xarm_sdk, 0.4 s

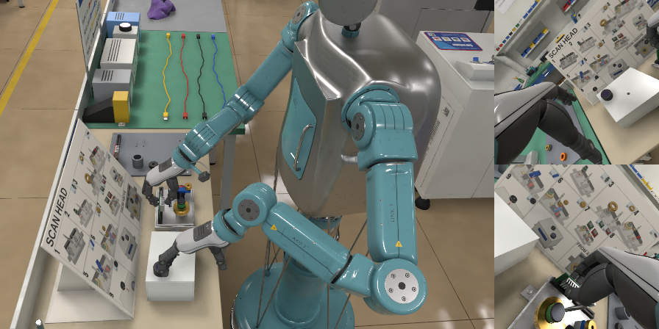R 473 4 875, 0 0 -100, 100 -3 0, 15, tips 15 32 123, 21 62 125, 3 62 125. L 414 317 987, 1 0 -100, -100 6 -1, 96, tips 15 12 123, 21 -106 124, 4 -107 125. Base. Camera 479 917 1775, -19 -74 -64, -98 17 9
right.set_servo_cartesian([472.7, 3.9, 874.9, 179.8, 0.0, 88.3])
right.set_gripper_position(132)
right.move_thumb(15.4, 32.4, 123.4)
right.move_index(20.9, 62.4, 124.6)
right.move_middle(3.2, 62.2, 125.2)
left.set_servo_cartesian([414.0, 316.7, 987.1, -179.6, 0.2, -93.4])
left.set_gripper_position(850)
left.move_thumb(15.2, 12.3, 123.0)
left.move_index(21.2, -105.6, 124.2)
left.move_middle(4.3, -107.0, 124.8)
base.move(0.0, 0.0, 0.0)

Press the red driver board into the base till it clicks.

right.set_servo_cartesian([473.0, 2.8, 899.1, 179.9, 0.1, 88.4])
right.set_gripper_position(161)
right.move_thumb(15.4, 30.3, 124.7)
right.move_index(20.9, 63.4, 125.6)
right.move_middle(4.2, 63.0, 125.1)
left.set_servo_cartesian([413.9, 316.6, 986.9, -179.6, 0.2, -93.4])
left.move_thumb(15.2, 11.9, 123.1)
left.move_middle(4.4, -106.9, 124.8)
base.move(0.1, -0.2, 0.0)
